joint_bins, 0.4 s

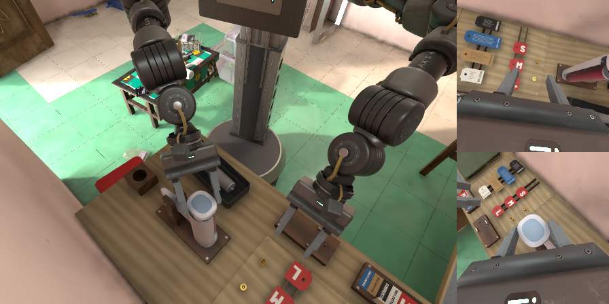R joints 87 -11 -85 35 -49 -8 -92, 751 128 224, 49 45 -75, 68 -74 0, 61. L joints 101 39 -119 75 -36 1 -69, 748 331 210, 57 -20 -79, -34 -94 0, 56. Torso joints 770. Base. Camera 956 261 736, -55 -21 -81, -38 93 2

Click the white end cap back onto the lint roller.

125 128 126 128 131 127 127 116 128 128 128 128 128 128 128 131 128 128 128 128
